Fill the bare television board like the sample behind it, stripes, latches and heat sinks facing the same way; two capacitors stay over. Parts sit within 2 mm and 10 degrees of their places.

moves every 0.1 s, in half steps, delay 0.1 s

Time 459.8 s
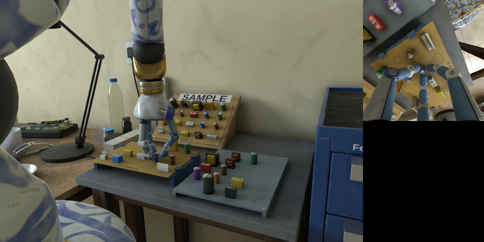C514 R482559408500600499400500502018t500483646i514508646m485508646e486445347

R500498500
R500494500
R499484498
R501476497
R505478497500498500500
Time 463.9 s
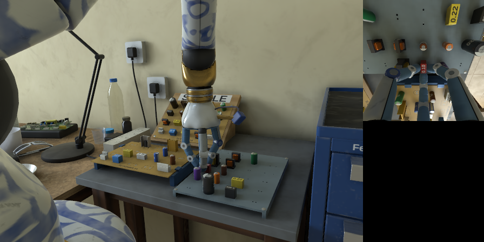C514 R510564399500600498414499449012t500484646i514508647m491505647e503449338

R500500500t500502499i496498498m503498498
Rt500505498i493496496m506497495
Rt500504498i494497497m504498496
R500494500i495497497m504498497
R500486500t500504498i494496497m505497497
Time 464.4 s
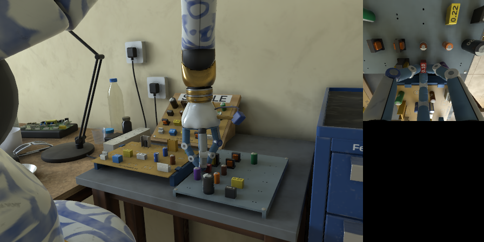C514 R510564399500600498414499449008t500485646i512507646m493504645e503449338

R500468500m506497497
R497454502i494496497
R482448512
R463452524t500505498
R443468540
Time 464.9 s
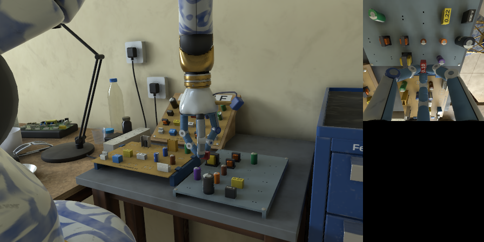C514 R508554401500600499414500449007t500485645i511507646m494503645e500445335

R427482553
R419494556
R418500557
R420504557
R426510551
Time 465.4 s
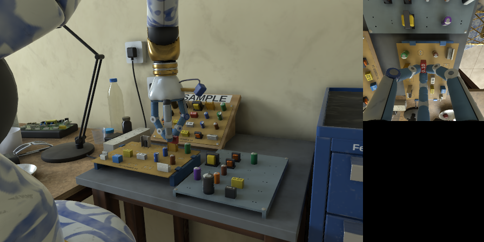C514 R489550414501600498414500449007t500486645i511507646m494504645e492447345

R444522539
R463532524m505497498
R483526511
R495516503
R500508500
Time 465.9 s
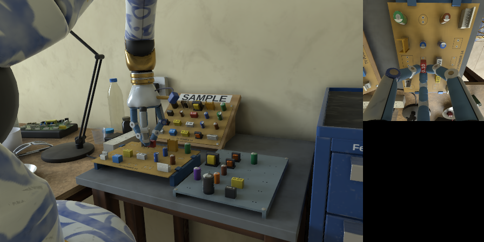C514 R475556424501600498414500449007t500486645i511507646m494503646e487453355

hold
hold
hold
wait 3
R500502500
R500506500500498500500
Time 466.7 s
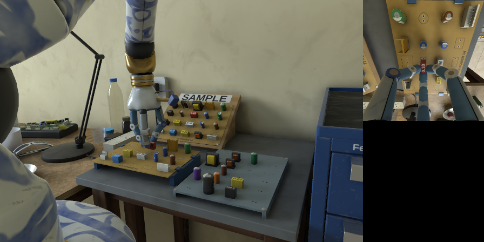C514 R475557424501600498414500449007t500486645i511507646m494503646e487453355

R498508501
R497508499500498500500
R500506500
R500506500
R500506500
